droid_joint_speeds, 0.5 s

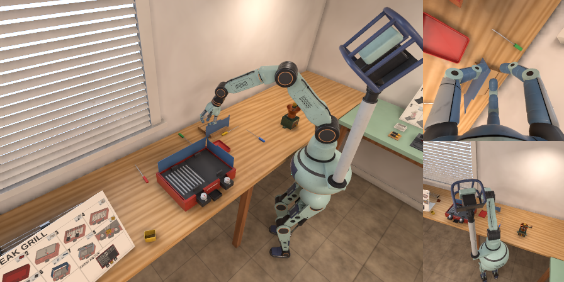R joints 10 36 82 1 38 28, 650 -117 176, 34 -6 -94, 73 -61 30, 28, tips 0 -22 146, 19 11 147, -19 11 146. Torso joints 317. Base. Camera 473 1170 1103, 8 -76 -64, -99 -14 4

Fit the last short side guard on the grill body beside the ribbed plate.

[0.20, 0.41, -0.73, -0.36, 1.02, -0.05, 0.80, 0.000, 0.000, 0.000, 0.000, 0.000, 0.000, 0.000, 0.000, 0.000, 0.000, 0.000, 0.000, 0.000]
